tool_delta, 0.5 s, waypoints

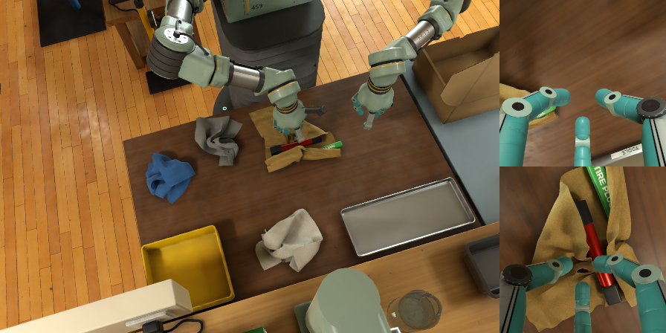R 54 1090 610, 16 99 1, -59 11 -80, 28, tips 0 -22 146, 20 11 146, -19 11 147. L 265 1054 630, 0 100 0, 96 0 28, 32, tips 0 24 146, 21 -12 146, -21 -12 146. Base. Camera 1953, -7 91 42, 100 7 0

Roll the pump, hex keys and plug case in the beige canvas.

R502504509486487515499t500500500i500500500m500500500 L500501500500500500501t500500500i500500500m500500500 B500500500
